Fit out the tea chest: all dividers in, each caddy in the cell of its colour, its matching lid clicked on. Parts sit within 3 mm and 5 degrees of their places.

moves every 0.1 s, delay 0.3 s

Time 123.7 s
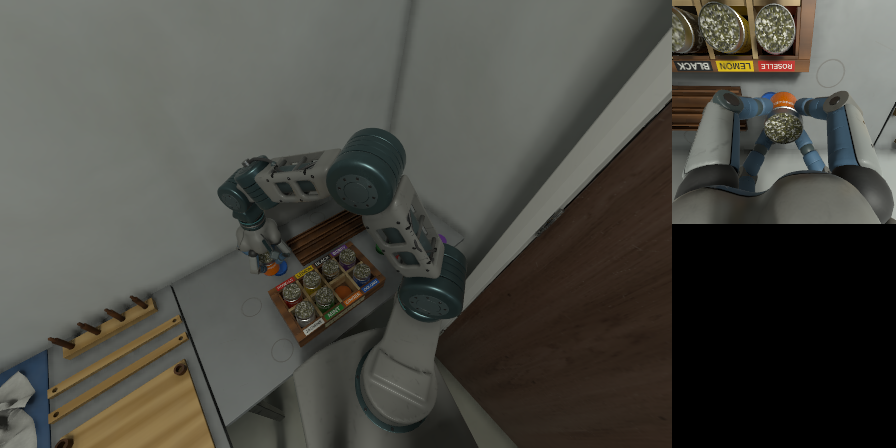C551 R455657343499600500401499512045t500467656i532500657m500532657r467500657e516560319

R551483487
R552486487
R552493487
R552501488
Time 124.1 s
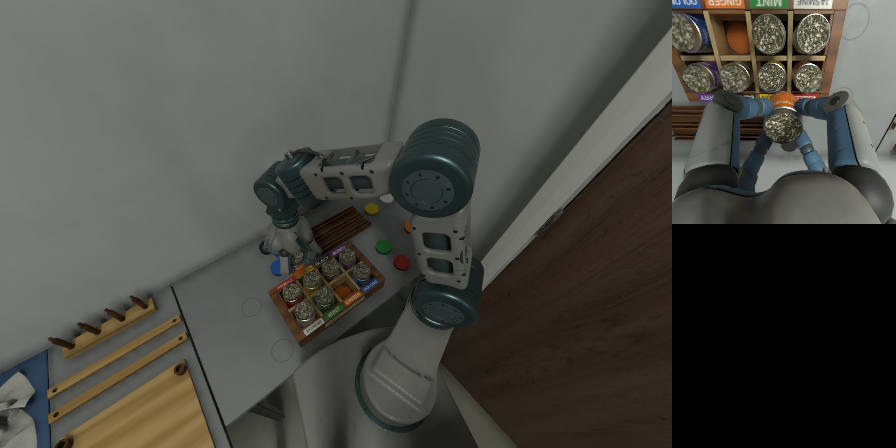C551 R476649338499600500401499512045t500467656i532500657m500532657r467500657e536552312

R544512490
R531523493
R517527496
R507524498
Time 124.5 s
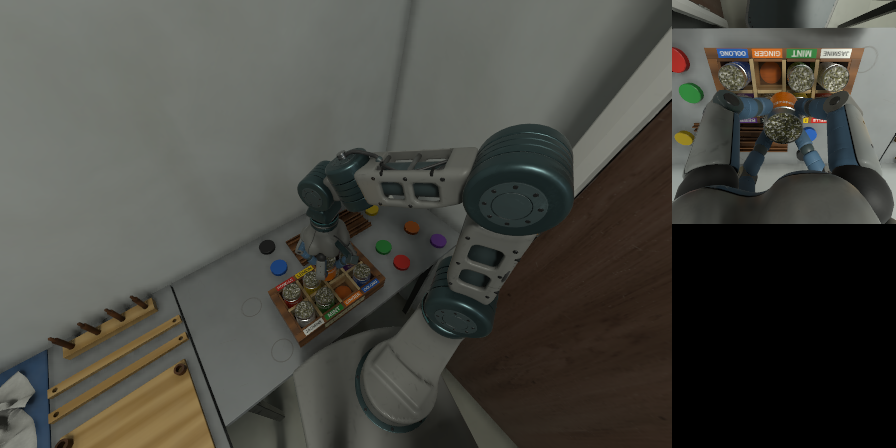C551 R498646333499600500401499512045t500467656i532500657m500532657r467500657e555549302

R502517499
R500510500
R500505500
hold
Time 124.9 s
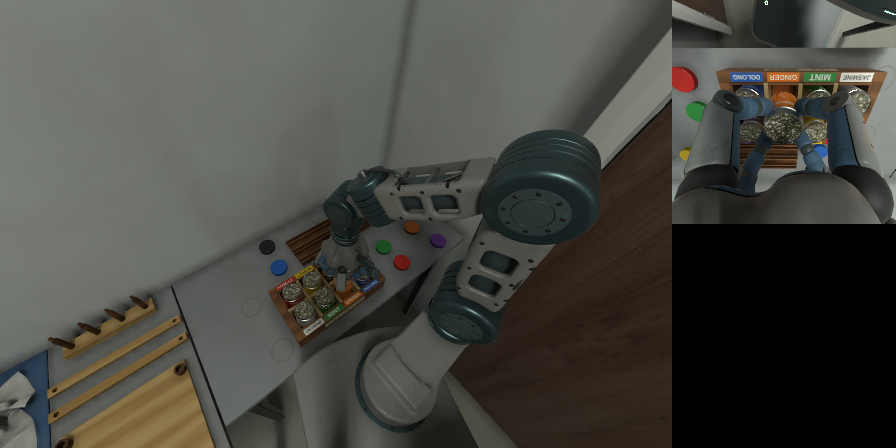C551 R507656332500600500401500512045t500467656i532500657m500532657r467500657e557549300

hold
hold
R500503500501500501500
R501507499502500501500
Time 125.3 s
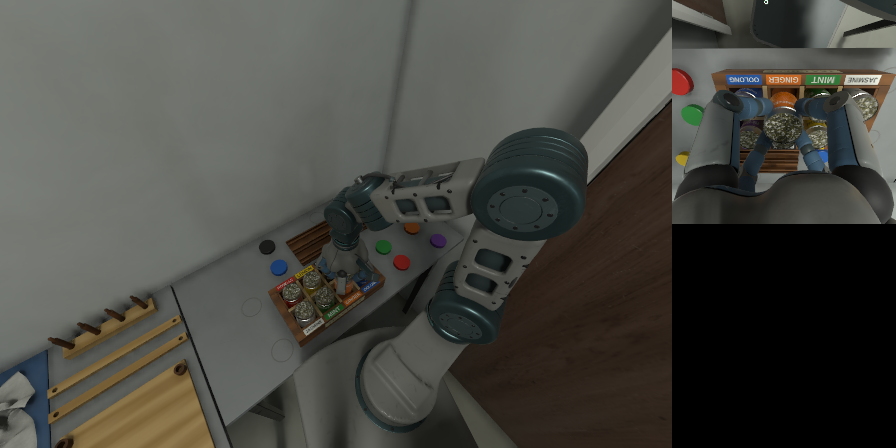C551 R507659331500600500401500512045t500467656i532500657m500532657r467500657e555549302

R501515499
R500522499
R500523500
R500520500e487506505
R500514500e491505503
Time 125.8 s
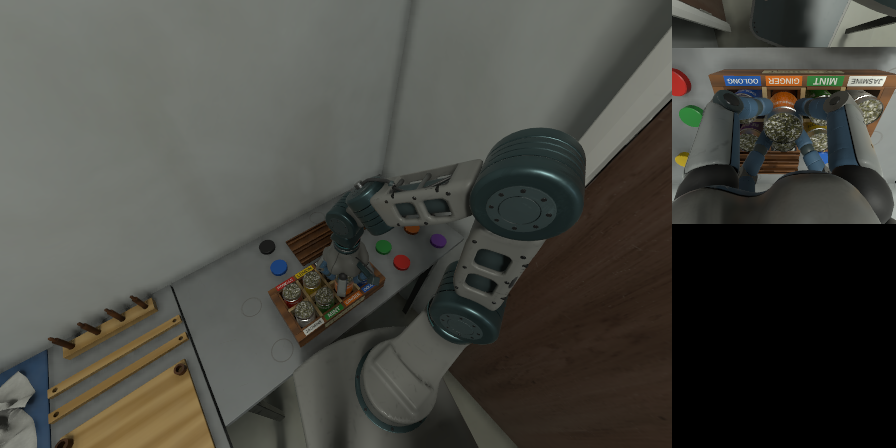C551 R507662331499600502401499512045t500467656i532500657m500532657r467500657e554549302

R500509499t500510497i481500493m500482493r519500493
Rt500504499i494500498m500494498r506500498
Rt500499500i501500500m500501500r499500500
Rt500497500i503500500m500503500r497500500
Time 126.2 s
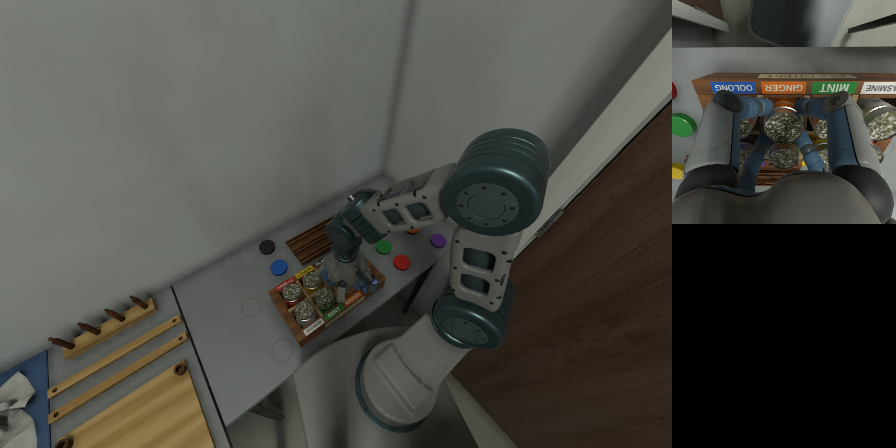C551 R507671331499600502401499512045t500467656i532500657m500532657r467500657e548552305

Rt500495500i505500500m500504500r496500500
hold
Rt500499500
Rt500499500i503500500m500503500r497500500
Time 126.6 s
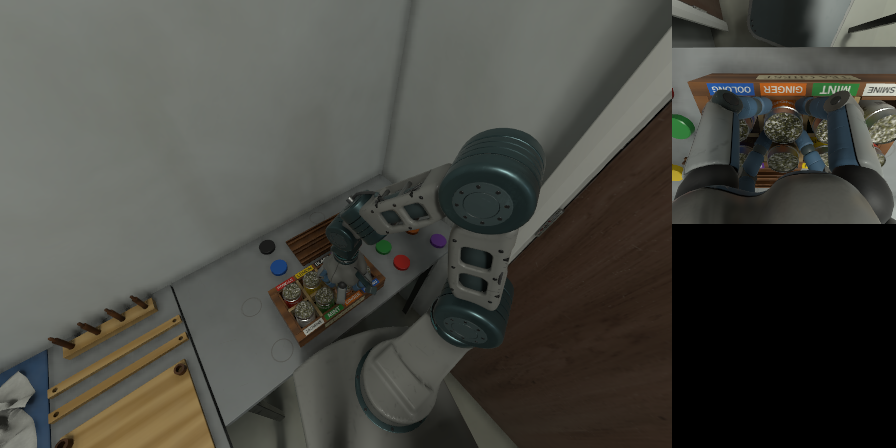C551 R507671331499600502401499512050t500465657i534500657m500534657r465500658e548552305

R500496500m500503500
R501488501t500498501i502500500m500503500
R504479505
R509470511i501500500
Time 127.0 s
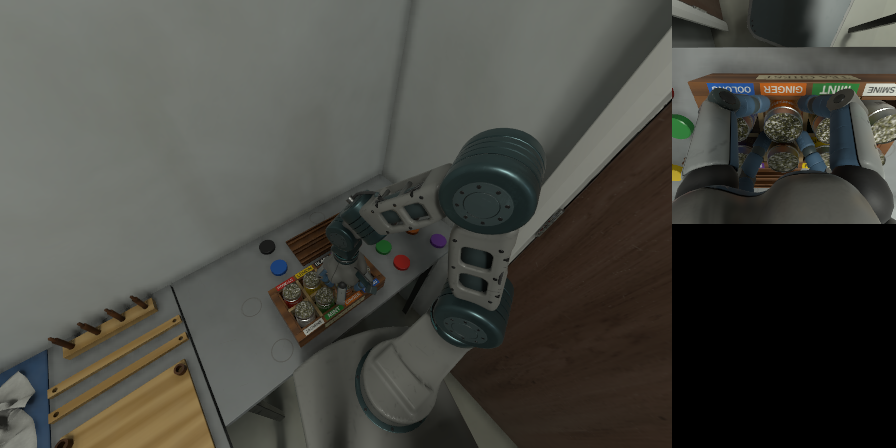C551 R507671331499600502401499512057t500462657i538500657m500537657r462500657e548552305

R516471520t500498500i502500500m500502500r498500500
R526480531
R532492539t500498500i503500500m500503500r497500500
R534501543i502500500m500502500
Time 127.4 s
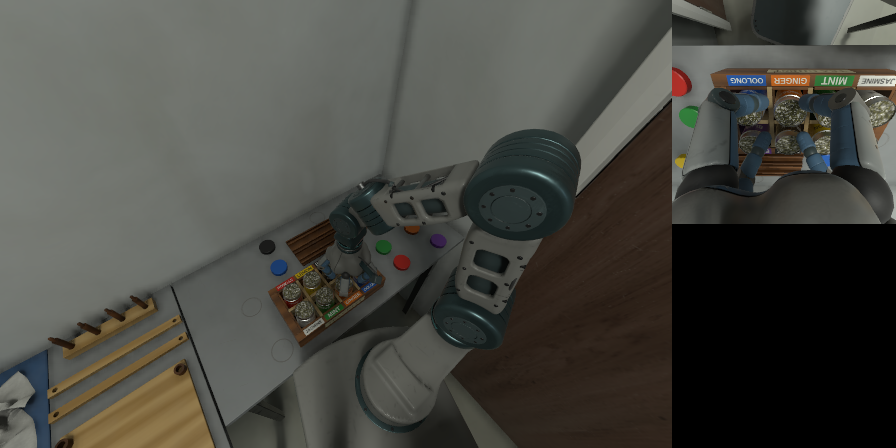C551 R509662334499600502401499512061t500460658i540500657m500540657r460500658e554550302

R535508543499500499500t500499500r499500500
R534512542
R534515541
R533518540
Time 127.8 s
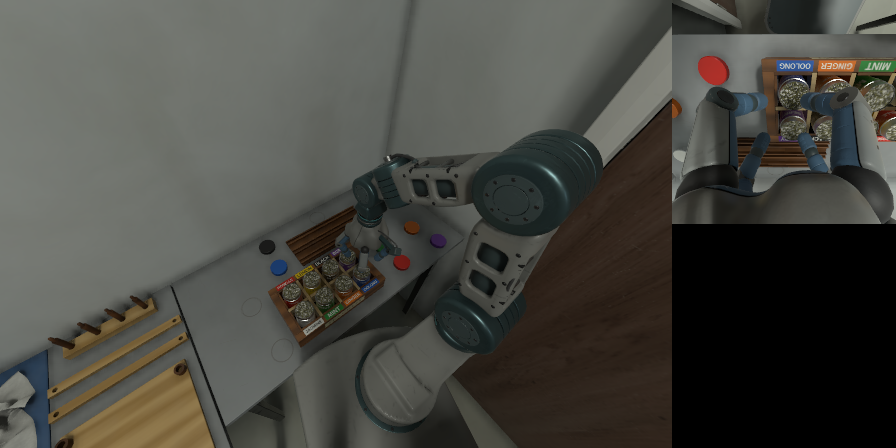C551 R522659351499600501401499512065t500458658i542500658m500542657r457500658e558550303

R530523537
R524528530500501499500
R516528520e500517526
R507524511
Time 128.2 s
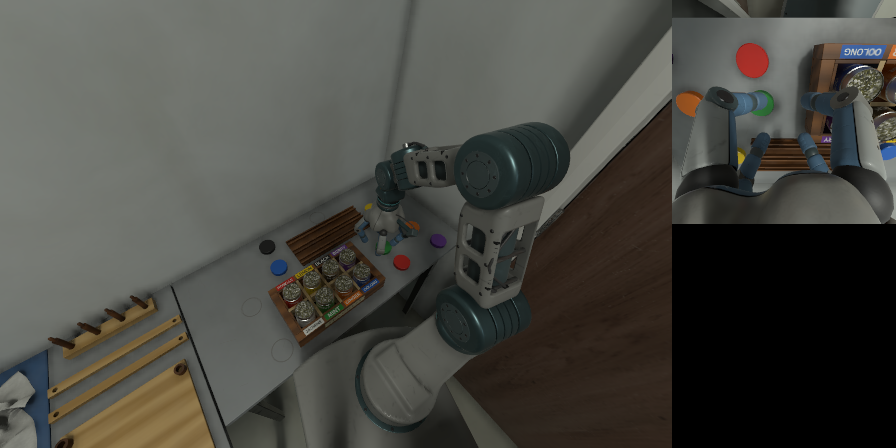C551 R536666368499600500401499512066t500458658i543500658m500543657r457500658e557554315

R503517504
R500510501
R499505500
hold
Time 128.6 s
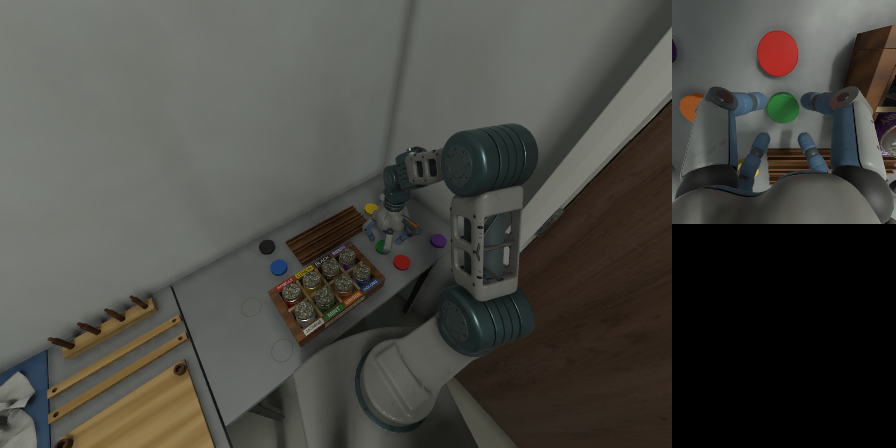C551 R541676376500600499401500512066t500458658i543500658m500543657r457500658e556560327

hold
hold
R500506500
R500513499
